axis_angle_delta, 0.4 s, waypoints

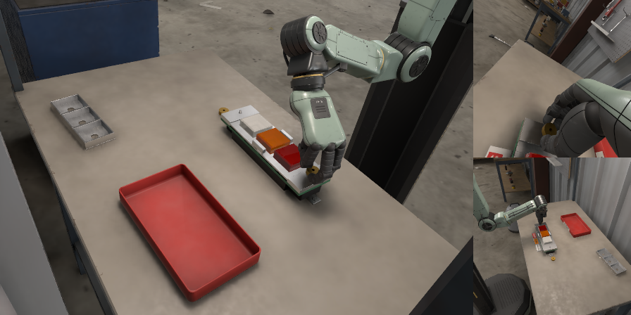R 485 -10 74, 1 0 -100, 51 86 0, 18, tips 19 36 149, 31 73 150, 8 74 150, -13 52 68. Base. Camera 1071 214 597, -61 -44 -65, -65 75 10

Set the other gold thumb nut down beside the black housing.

position: 0.1 0.3 1.1; rotation: -0.03 0.05 -1.00 2.3; gripper: 0.3; thumb: 0.3 1.3 -0.3; index: -0.2 -0.8 -0.3; middle: 0.0 -0.5 -0.2; ring: 0.0 0.0 0.0
base: 0.0 0.0 0.0
